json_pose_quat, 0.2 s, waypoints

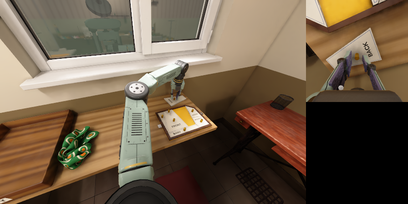R 811 -343 36, 10 -3 -99, 27 96 0, 30. Base. Head -14 40. Camera 238 -21 517, 74 -19 -64, -25 -97 0
{"arm": {"position": [0.811, -0.343, 0.036], "rotation": [0.051, 0.134, 0.990, -0.007], "gripper": 0.030}, "base": [0.000, 0.000, 0.000], "head": [-0.251, 0.700]}

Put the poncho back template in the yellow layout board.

{"arm": {"position": [0.811, -0.343, 0.029], "rotation": [0.052, 0.134, 0.990, -0.007], "gripper": 0.000}}
